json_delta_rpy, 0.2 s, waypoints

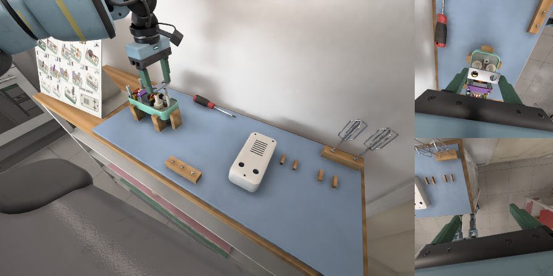R 417 -350 297, -1 0 -100, 0 -100 0, 110. L 537 364 171, 0 0 -100, -99 12 0, 68. Base. Head 25 48. Camera 186 34 427, 61 28 -74, 42 -91 0

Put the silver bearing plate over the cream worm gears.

{"right": {"position": {"x": 0.0, "y": -0.2, "z": 0.0}}, "left": {"position": {"x": 0.4, "y": -0.9, "z": -9.0}, "rotation": {"roll": 0.1, "pitch": 0.0, "yaw": -0.1}, "grip": 0.57}, "base": {"forward": 0.1, "left": 0.0, "turn_left": 0.0}, "head": {"pan": -0.1, "tilt": 0.0}}
